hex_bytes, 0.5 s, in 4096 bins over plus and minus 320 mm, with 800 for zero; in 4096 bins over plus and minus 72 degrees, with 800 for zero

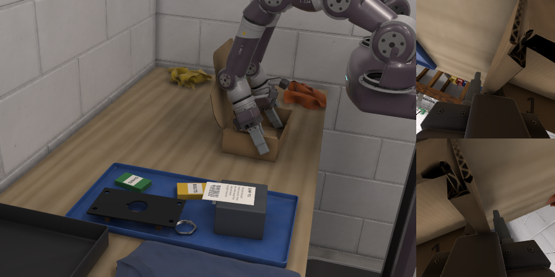R 271 648 1502, 53 85 5, 30 -24 92, 32. L 197 635 1265, 47 81 -34, 28 23 93, 22. Base. Camera 1476, 2 44 90, 100 -6 0

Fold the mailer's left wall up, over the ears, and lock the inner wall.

7FB801801800800800A7982F80C851800800800C8B800800800
